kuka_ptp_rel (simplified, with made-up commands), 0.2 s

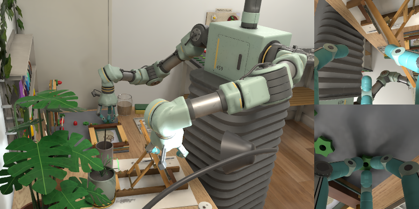R joints 13 44 -4 99 97 -135 -111, 403 -441 26, -1 1 -100, -99 14 1, 14, tips 0 -15 144, 13 7 144, -14 8 145. L joints 98 29 -119 63 -66 106 -26, 506 156 235, -49 -45 -75, 87 -35 -36, 61, tips 0 39 147, 33 -19 146, -33 -19 146. Torso joints 404. Base. Camera 1058 807 763, -55 -72 -42, -81 58 6

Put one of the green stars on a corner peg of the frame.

R: PTP_REL {A1 0.35, A2 0.91, A3 -0.53, A4 0.66, A5 1.40, A6 -0.40, A7 1.22}
R: GRIP(0.0)
L: PTP_REL {A1 0.04, A2 0.09, A3 0.02, A4 0.17, A5 0.01, A6 -0.10, A7 0.09}
L: GRIP(61.2)
